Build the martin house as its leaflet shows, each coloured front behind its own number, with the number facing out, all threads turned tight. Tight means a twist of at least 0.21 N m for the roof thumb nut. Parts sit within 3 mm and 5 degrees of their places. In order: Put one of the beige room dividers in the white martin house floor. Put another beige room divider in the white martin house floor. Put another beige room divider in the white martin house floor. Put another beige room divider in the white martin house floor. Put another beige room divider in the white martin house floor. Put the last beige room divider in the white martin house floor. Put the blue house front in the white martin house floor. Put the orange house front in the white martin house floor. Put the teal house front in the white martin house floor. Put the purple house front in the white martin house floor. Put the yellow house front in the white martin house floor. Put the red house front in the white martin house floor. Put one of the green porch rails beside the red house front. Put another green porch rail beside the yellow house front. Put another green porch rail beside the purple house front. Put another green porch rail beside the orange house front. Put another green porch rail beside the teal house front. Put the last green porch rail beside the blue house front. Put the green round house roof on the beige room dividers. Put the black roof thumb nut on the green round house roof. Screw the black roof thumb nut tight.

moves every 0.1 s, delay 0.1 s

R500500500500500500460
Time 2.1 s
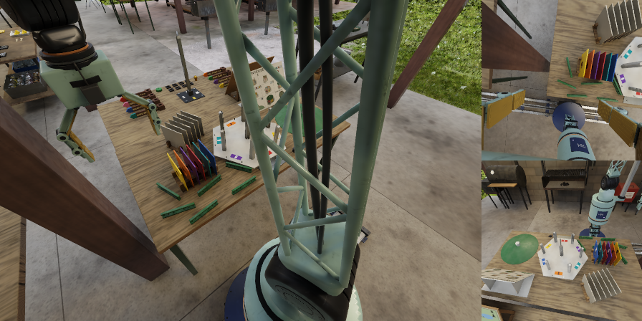C548 R413597353500600500579500561176e493444299

R499498505500500500460
R498495512500500500460
R496495524500499500460
R494499537500497500460
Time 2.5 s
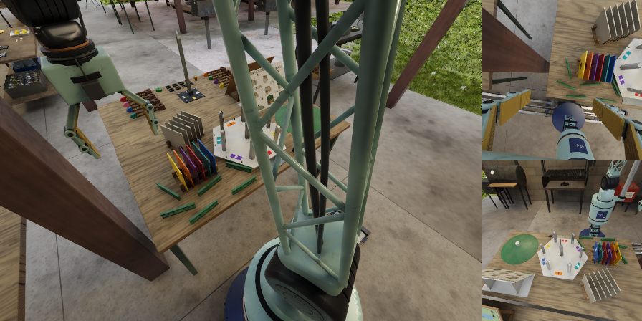C548 R412595356500600500579500561149e493445300

R492507545500496500460
R492514548500496500460
R493520547501496500460
R493525545502495500460
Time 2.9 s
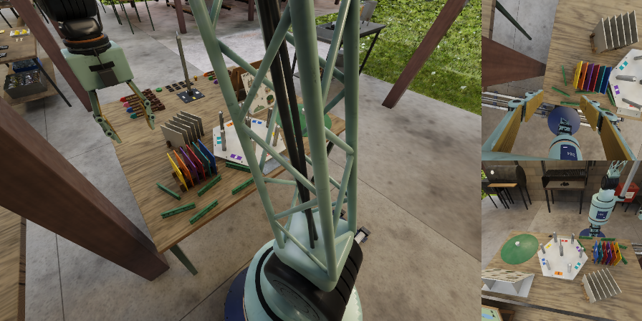C548 R409599376500600498576501565091e486449312

R493528543502495500460
R493530542502495501460
R493532541503495501463
R493533540503495501500
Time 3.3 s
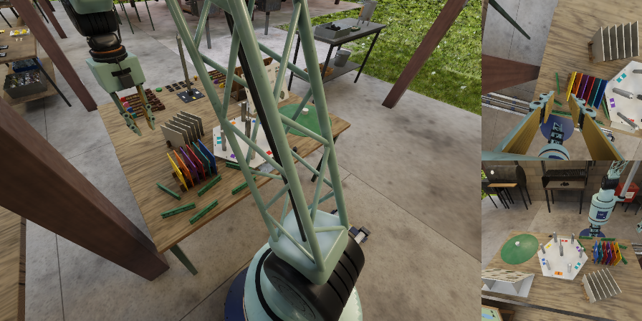C548 R406611395500600498570501571034e476458327

R493534539502495500500
R494534540502495500500
R493533540503495501500
R492532540503495501500
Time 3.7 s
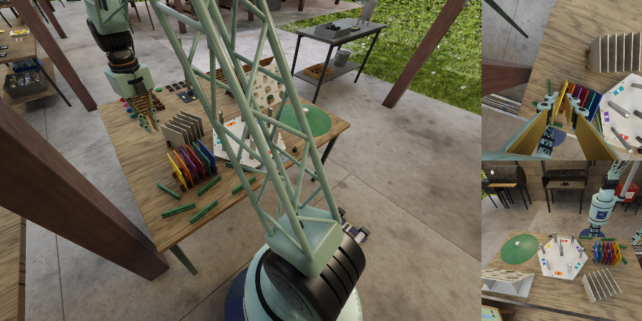C548 R403626412501600498565501576018e467469343

R492532541502495501500
R492531542502495501500
R493530543502495501500
R492529542503495501500
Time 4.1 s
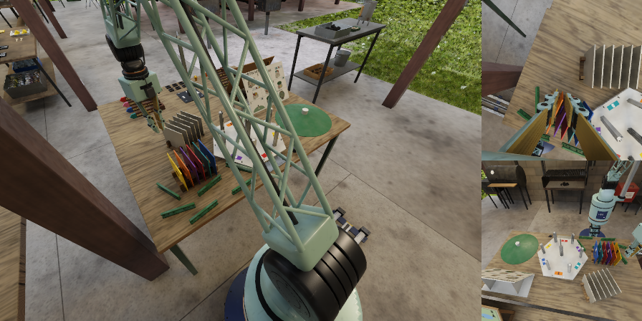C548 R399639430501600498558501581018e460482358

R492528544503495501500
R492526544502495501500
R493525544502496501500
R494524543503497502500
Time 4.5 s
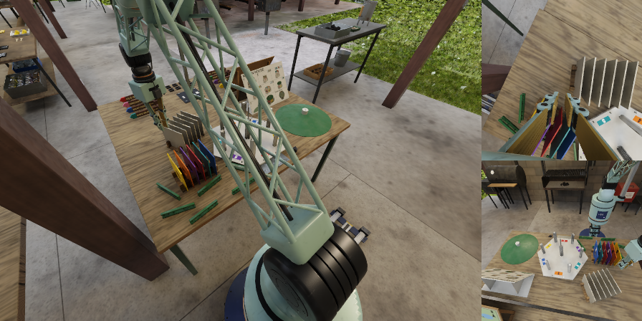C548 R396651450501600498552501585018e455498372

R496521537503498502500
R497519530502499501500
R498514521502499501500
R499509513
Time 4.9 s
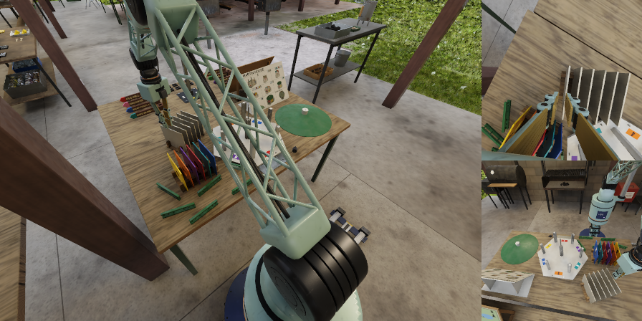C548 R395660465501600498550502587018e453512384

R499504506
hold
R500501500
R500500500
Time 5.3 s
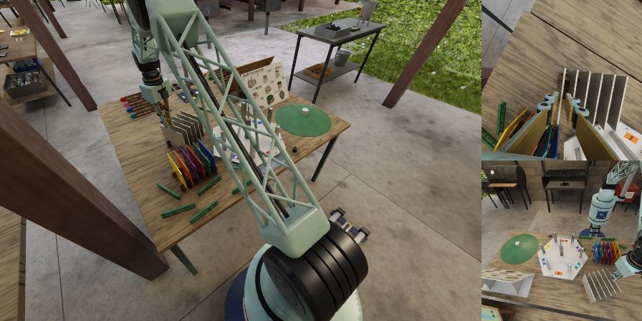C548 R395662467500600499549501587018e453515386

hold
hold
hold
R501508499
R501517499
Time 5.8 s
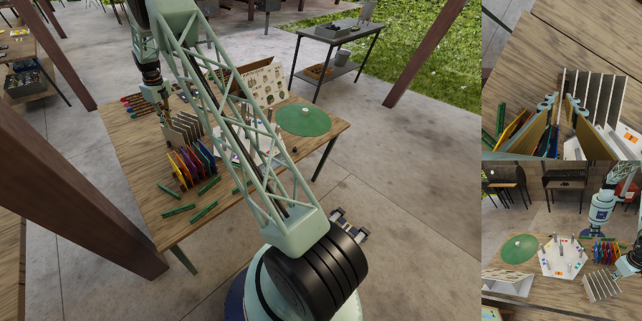C548 R395662467500600500549500587018e453515386

R501524499
R501525499
R500519500501500500500
R500511500
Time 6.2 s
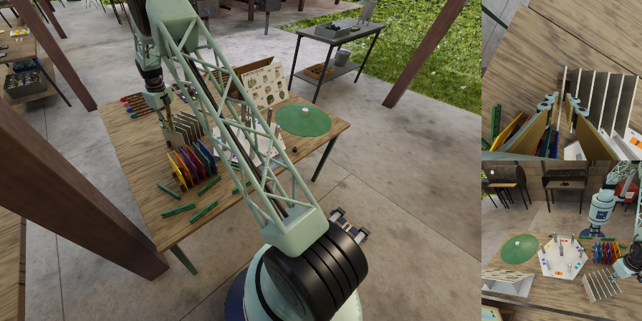C548 R395671467500600500549500587018e451519388

R500504499
R500502500
hold
R500500500500500500482
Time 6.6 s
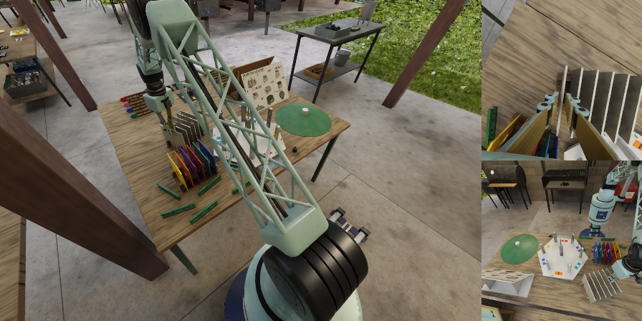C548 R395674467500600500549500587018e451521388

hold
hold
hold
hold
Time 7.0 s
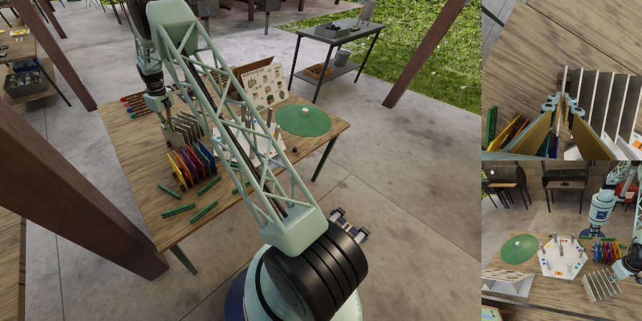C548 R395674467500600500549500587004e451520388

hold
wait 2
R500491500
R500480500
R501465500500499500500
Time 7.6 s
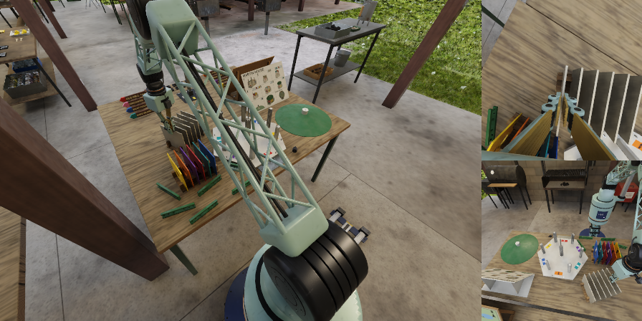C548 R395673467500600500549500587004e451520388

R502457499500498500500
R510456493499496499500
R519460489499493499500
R529467486499490499500
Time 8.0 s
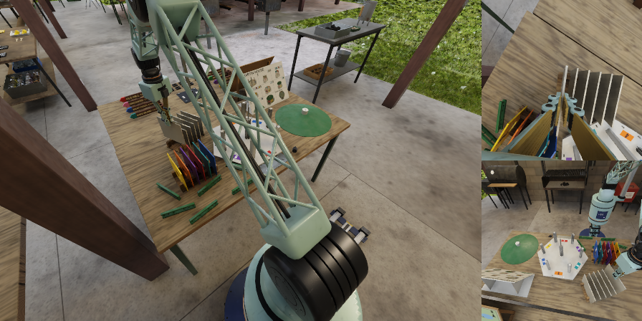C548 R398654465500600501545499589004e457505381

R537473485499488499500
R541479487498487498500
R543483490498486498500
R542486494498484498500
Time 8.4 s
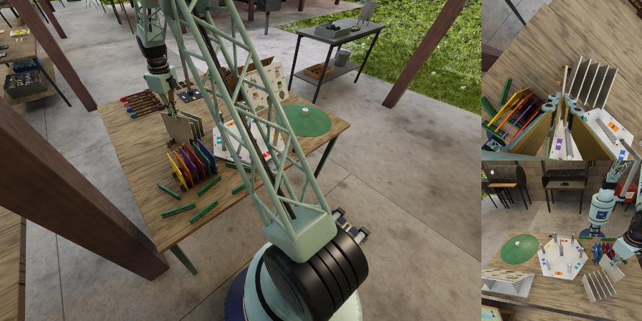C548 R412644460500600502530499595004e466494376

R542487498498484498500
R541488501499484497500
R541489503499484497500
R540488505500484498500
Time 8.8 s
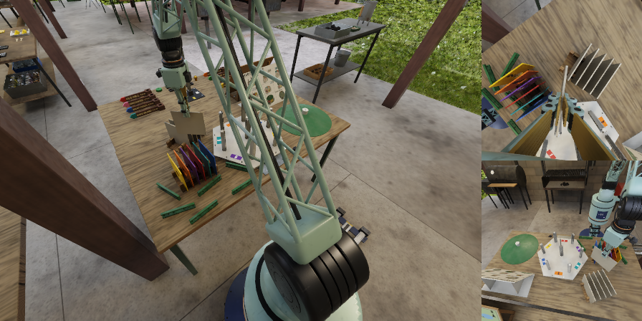C548 R430638458501600500506499600004e476485373

R540489507500484498500
R539488509500484498500
R539488509499484498500
R540489510500484498500
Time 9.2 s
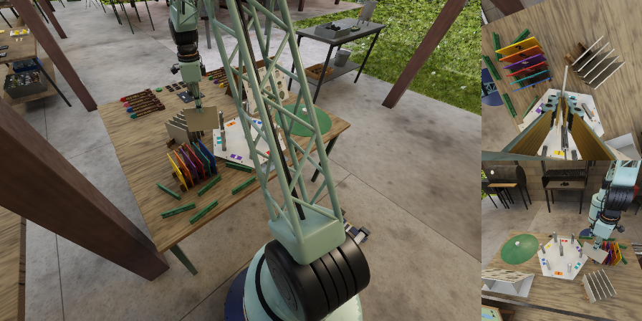C548 R447632461502600501481499598004e487480372

R540489511500485498500
R540488512500485498500
R542489513501485498500
R543491511501486498500
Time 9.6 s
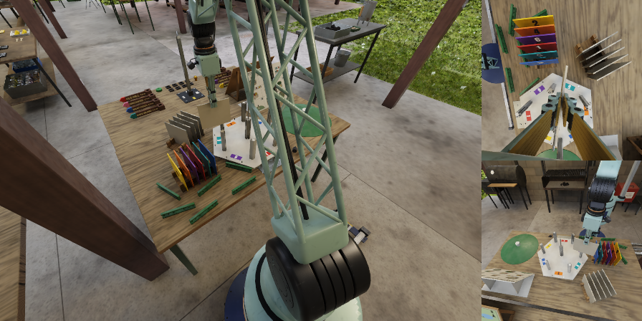C548 R465627465503600502458500591004e496477372

R543494509501488499500
R537500506500491499500
R530504502500494498500
R519506500
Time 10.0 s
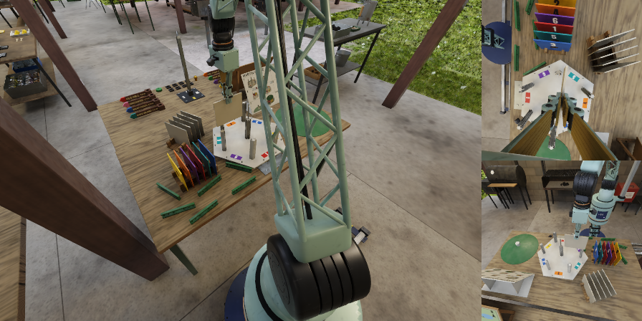C548 R483625470502600503441499581004e506474373

R511505499
R504503499500500499500
R501501500
R500500500
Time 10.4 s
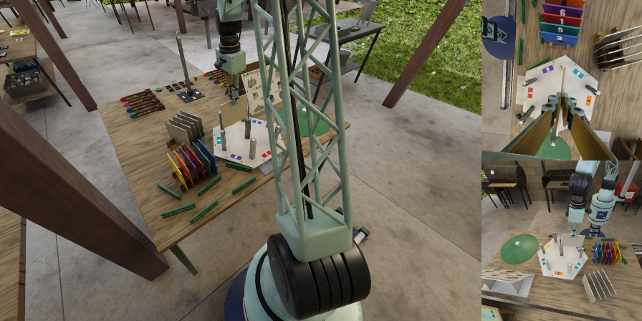C548 R489627469504600503439500580004e509474373

hold
hold
hold
R500503499
R500506498501500500500
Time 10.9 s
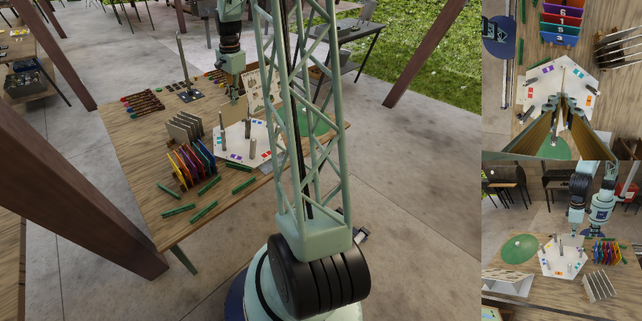C548 R489627469504600503439500580004e509474373

R499506499
R499505499
R499505499
R498505499
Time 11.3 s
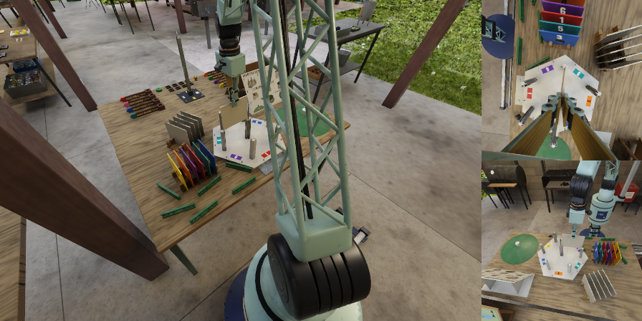C548 R489630469504600504439499580004e508475374

R498505499
R499507500
R502514501499500502500
R504522503498500503500
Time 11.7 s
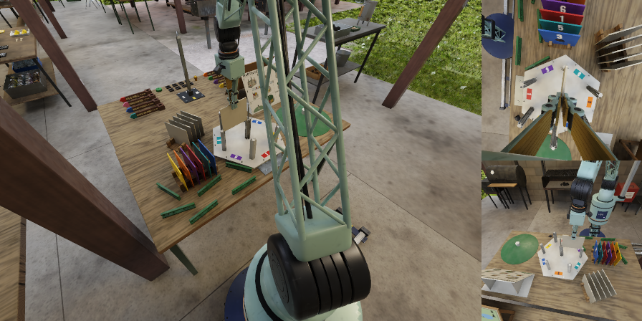C548 R489633469505600504439500580004e507476375

R504533503497500504500
R503541502498500503500
R502545501
R501545500
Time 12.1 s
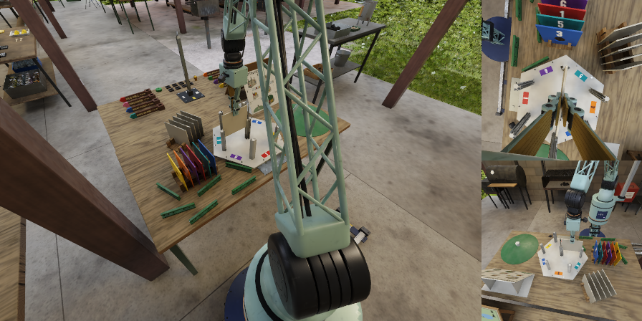C548 R490646470500600500439500580004e509483384

R500541500
R500535500
R500524500
R500515500
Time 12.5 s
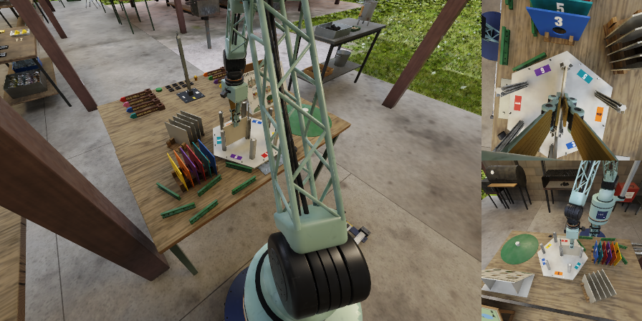C548 R491665470500600500439500579004e507493392

R500506500
hold
hold
R500501500500500500512
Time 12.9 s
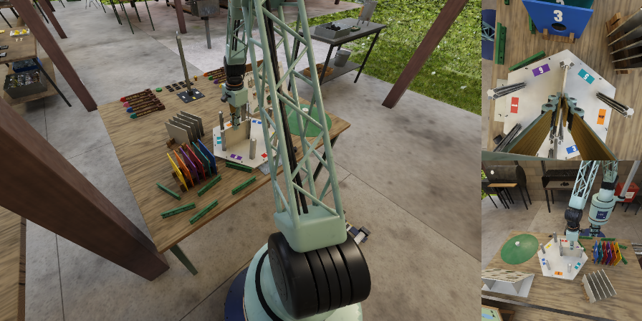C548 R491669470500600500439500580004e507495394

hold
hold
hold
R500494500
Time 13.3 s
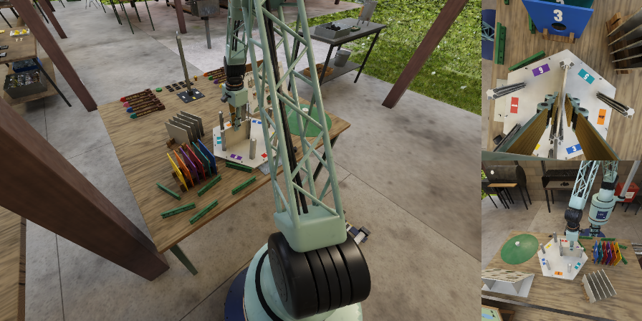C548 R491669470500600500439500580018e507495394

R500486500
R497476498500501500500
R493469495500503500500
R483470492500506500500
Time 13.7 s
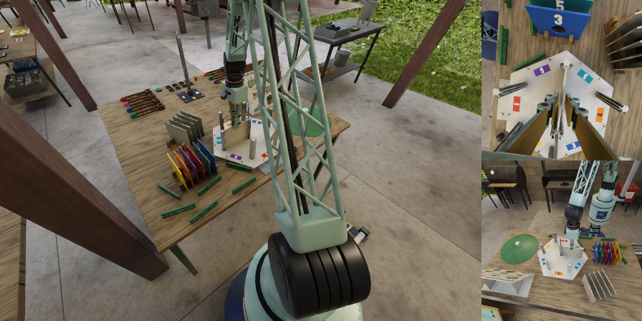C548 R490663470499600500440499580018e507491391

R471476490500509499500
R461485492499512499500
R457491495499514500500
R457496498499515500500
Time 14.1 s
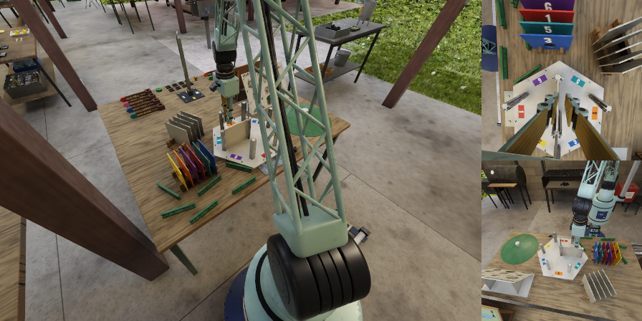C548 R479652466500600501451499587018e501485384

R458499500500516501500
R460500502500517501500
R461501504500517501500
R460503505500516501500
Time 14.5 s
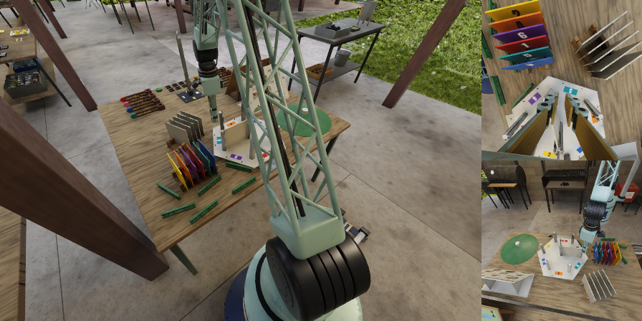C548 R460651466501600501474500597018e491488383

R462503505500516501500
R462503505500517502500
R462505506501517502500
R461504506501516501500
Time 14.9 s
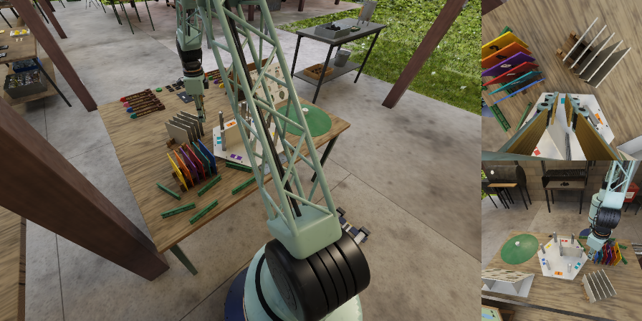C548 R443652468501600500500500600018e481494385

R461505506500516501500
R460506508500516501500
R459507508501515501500
R457508507501515501500
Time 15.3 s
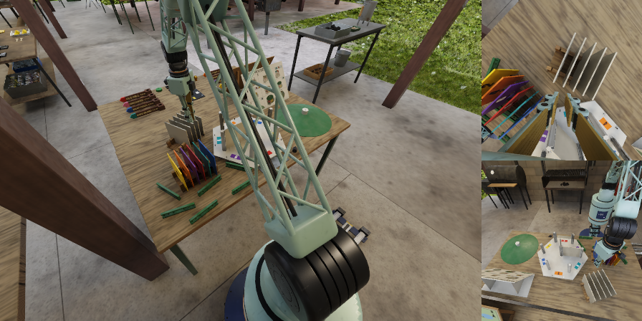C548 R425654471501600499525500597018e471502387

R457510507501514501500
R461511507501511502500
R468511505501508502500
R477509503501505502500
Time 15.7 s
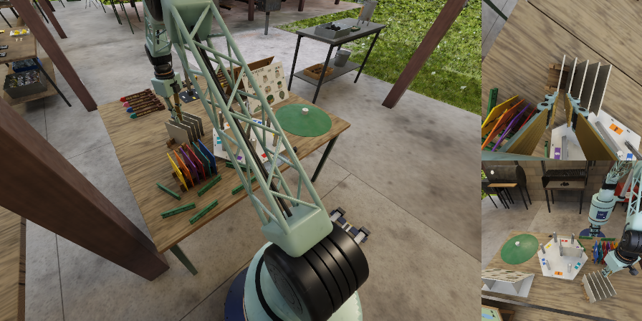C548 R407658474502600499545500589018e460513389

R485507502
R493504500
R497502500
hold
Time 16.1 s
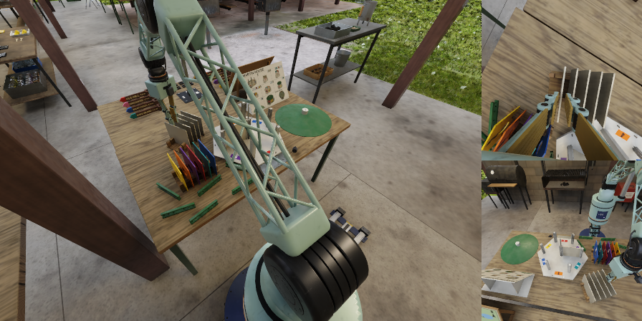C548 R400661475501600500549500587018e455518390

hold
hold
hold
R500509500
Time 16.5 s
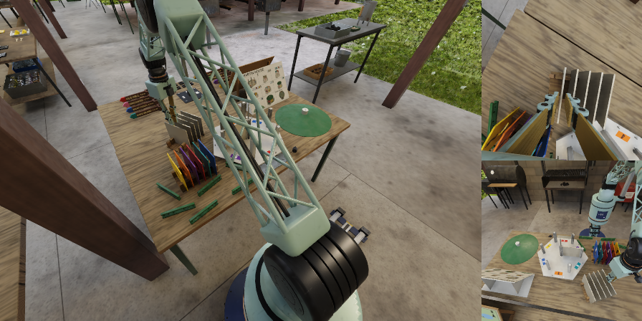C548 R399661475500600500549500587018e456517390

R500518500
R500525500
R500524500
R500519500
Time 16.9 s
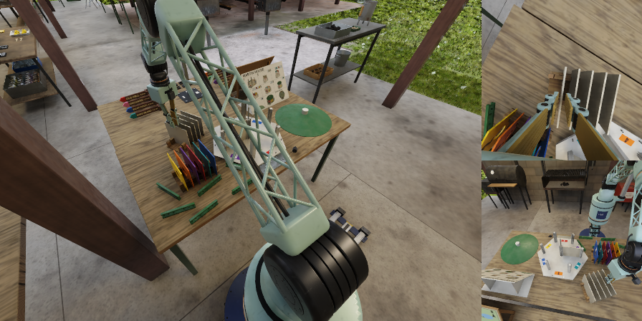C548 R400668475500600500549500587018e455521391

R500512500
R500504500501500500500
R500501500
hold
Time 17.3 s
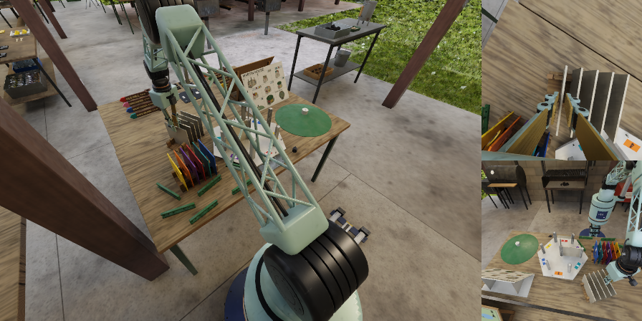C548 R399674475500600500549500587018e454524393

R500499500500500500482
hold
hold
hold
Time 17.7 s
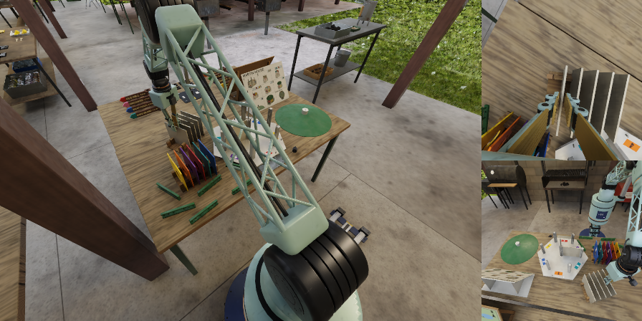C548 R400674475500600500549500587010e454524393

hold
hold
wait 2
R500491500
R500479500
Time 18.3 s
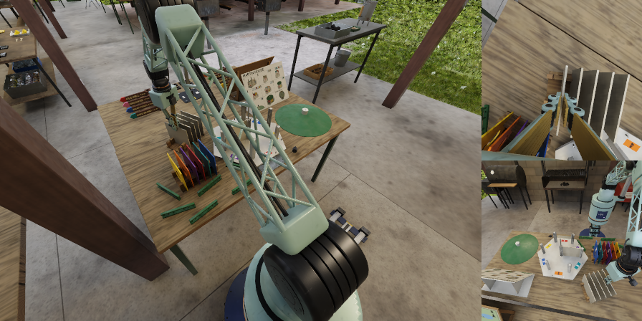C548 R399674475500600500549500587004e454524393

R501464499
R502456499
R510452494
R520453490
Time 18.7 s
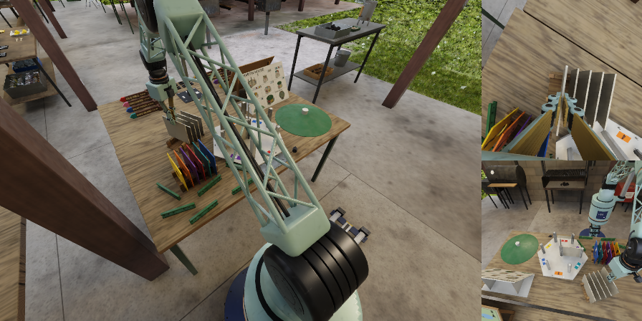C548 R400660474500600501549499587004e456516389

R529458487499499500500
R536463486499499500500
R542469486
R545472487499499499500
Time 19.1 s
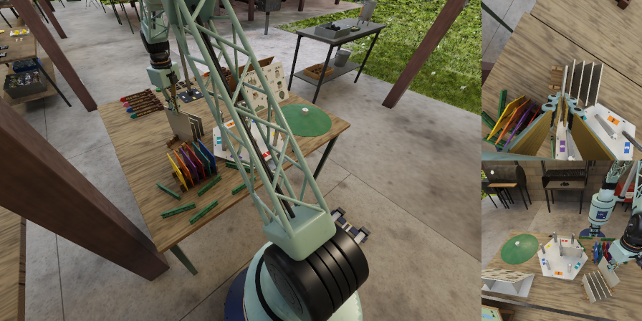C548 R412642469499600502548499588004e466498380

R547476490
R550479491498499499500
R551482493498499499500
R552485494499498499500
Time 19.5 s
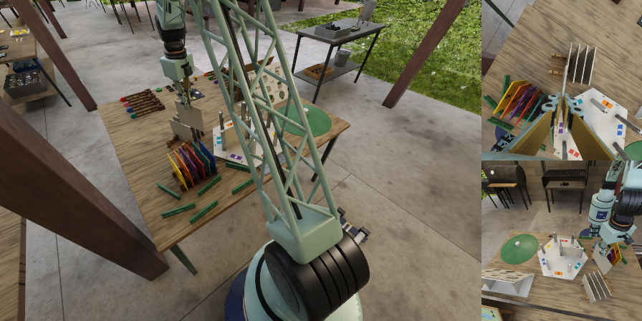C548 R432630464498600502547499588004e480484374

R553487495
R554488497499499499500
R554490499499499499500
R554492500499498499500
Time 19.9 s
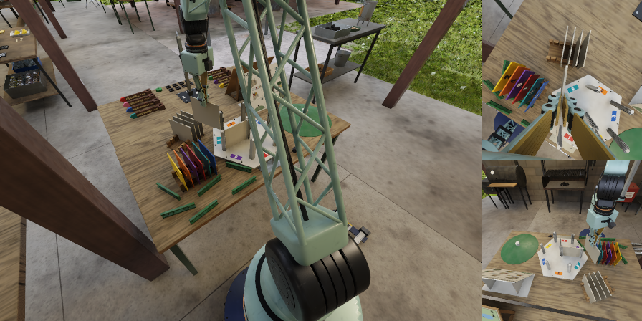C548 R455624462497600502545499589004e494474369

R554494501
R554494502500499499500
R555496503500498499500
R555497504500498499500
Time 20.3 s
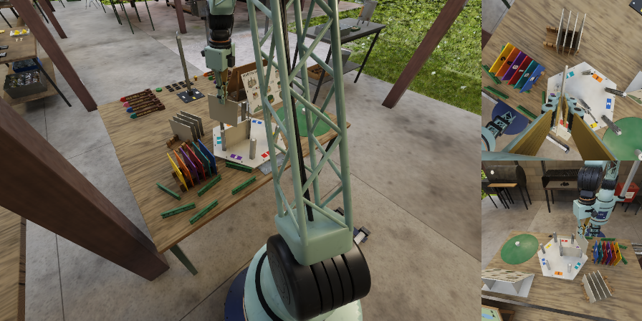C548 R478621462496600502543500590004e507470367

R554498505500499499500
R554499506500499499500
R553501508500499499500
R553503510500499499500
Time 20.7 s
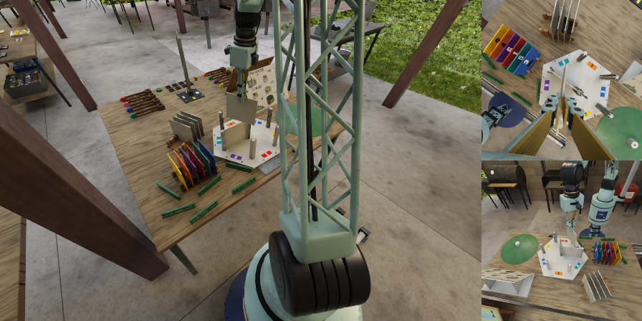C548 R503620464495600502540500592004e520468367

R551505511
R547508513501499499500
R537511514
R527513514
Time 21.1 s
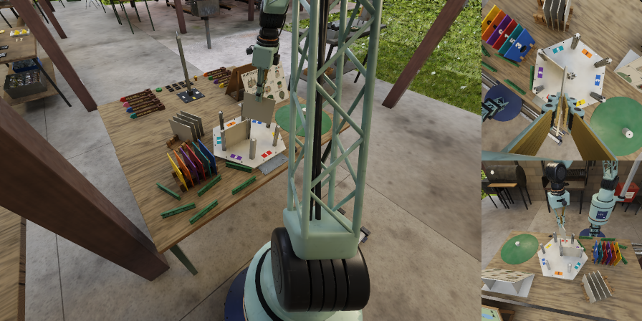C548 R525622469494600502539500592004e531470371

R515511512
R506507508
R501504503
R500502502
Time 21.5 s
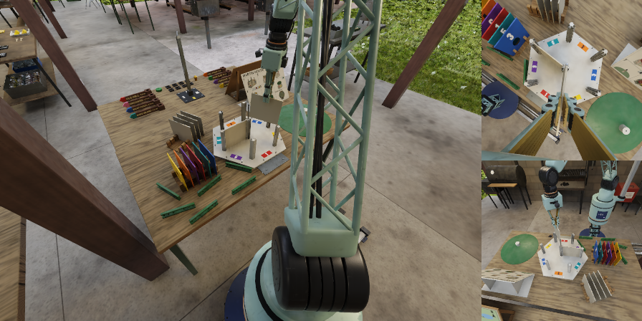C548 R533626474495600502539500592004e535474376

hold
R500500500
hold
hold
hold
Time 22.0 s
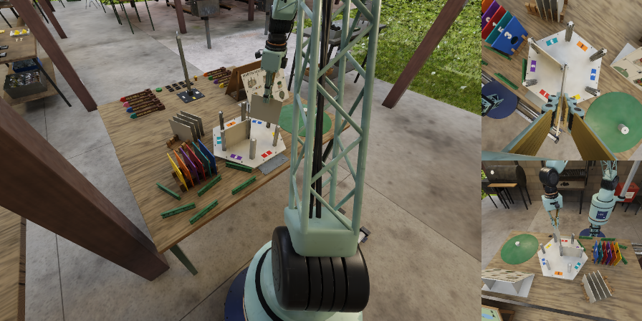C548 R533627474495600503539499592004e535474376

R500503500
R499506501499500500500
R499507501
R500506500
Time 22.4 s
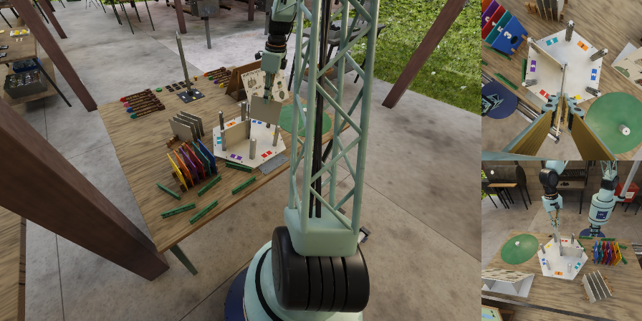C548 R533629475495600502539500592004e535475377

R502504499
R503504499
R502506499
R501509499
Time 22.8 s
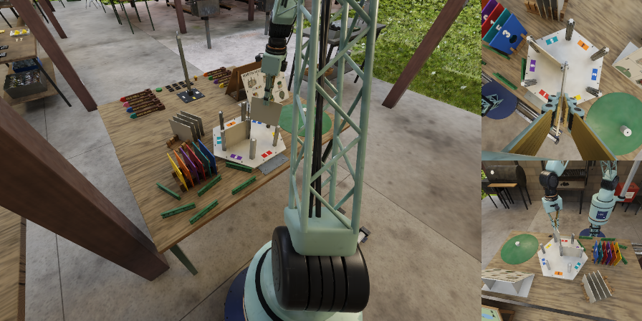C548 R533631474495600502539500592004e535476378

R499515501499500498500
R497522502499500496500
R495532502498500496500
R496540501499500496500
